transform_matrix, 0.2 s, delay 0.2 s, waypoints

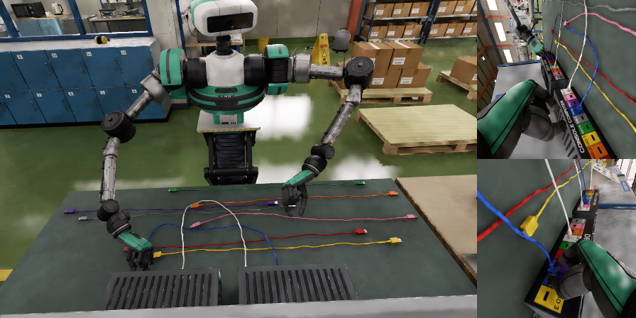R 632 -282 45, 71 -4 -70, 0 100 -7, 1, tips 22 37 122, 16 61 125, 7 45 62, -10 44 56, -22 42 50. L 503 215 154, 77 -1 -64, 2 100 0, 9, tips 15 -30 124, 15 -64 125, 7 -43 74, -10 -40 66, -22 -39 60. Base. Camera 1079 38 795, -81 0 -59, 2 100 -3
right matrix: -0.702 -0.004 0.712 0.632 -0.050 0.998 -0.044 -0.282 -0.710 -0.066 -0.701 0.045; gripper: 0.001; thumb: 0.022 0.037 0.122; index: 0.016 0.061 0.125; middle: 0.007 0.045 0.062; ring: -0.010 0.044 0.056; little: -0.022 0.042 0.050
left matrix: -0.636 0.017 0.772 0.503 0.014 1.000 -0.011 0.215 -0.772 0.004 -0.636 0.154; gripper: 0.009; thumb: 0.015 -0.030 0.124; index: 0.015 -0.064 0.125; middle: 0.007 -0.043 0.074; ring: -0.010 -0.040 0.066; little: -0.022 -0.039 0.060
base: 0.000 0.000 0.000

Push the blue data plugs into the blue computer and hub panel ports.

right matrix: -0.696 0.005 0.718 0.641 -0.044 0.998 -0.049 -0.287 -0.716 -0.066 -0.695 0.046; gripper: 0.000; thumb: 0.021 0.072 0.103; index: 0.025 0.019 0.100; middle: 0.007 0.045 0.063; ring: -0.010 0.043 0.055
left matrix: -0.638 0.017 0.770 0.505 0.014 1.000 -0.011 0.215 -0.770 0.004 -0.638 0.152; gripper: 0.008; index: 0.016 -0.064 0.126; middle: 0.006 -0.043 0.074; ring: -0.010 -0.040 0.065; little: -0.021 -0.039 0.060
